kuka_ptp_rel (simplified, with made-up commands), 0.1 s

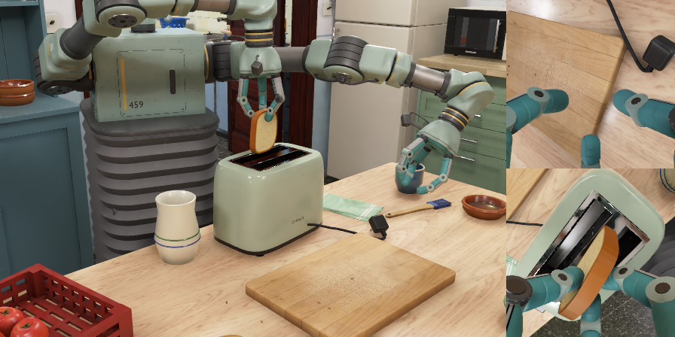R joints 120 -14 -92 83 -93 99 31, 361 189 297, 4 4 -100, -83 -56 -6, 12, tips 0 -15 146, 12 7 145, -12 7 145. L joints 100 25 121 44 26 136 41, 521 479 158, 3 -62 -78, -89 34 -31, 43, tips 0 30 147, 26 -15 146, -26 -15 147. Torso joints 316. Camera 1464 -273 590, -88 35 -33, 37 93 1

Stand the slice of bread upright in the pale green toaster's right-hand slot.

R: PTP_REL {A1 0.16, A2 -0.73, A3 0.46, A4 0.44, A5 0.28, A6 0.09, A7 2.77}
R: GRIP(10.9)
L: GRIP(43.7)
